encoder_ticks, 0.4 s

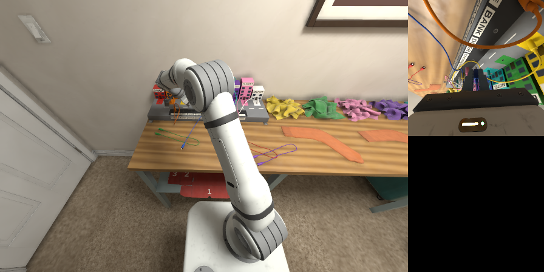R joints -33 37 80 -42 70 111, 651 214 101, 31 -54 -78, 87 50 1, 11. Torso joints 350. Base. Camera 1 152 578, 65 1 -76, 2 -100 0
1676,2474,2962,1575,2845,3306,11,350,0,0,2048

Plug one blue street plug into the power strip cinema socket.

1681,2490,2986,1565,2811,3331,0,350,0,0,2048
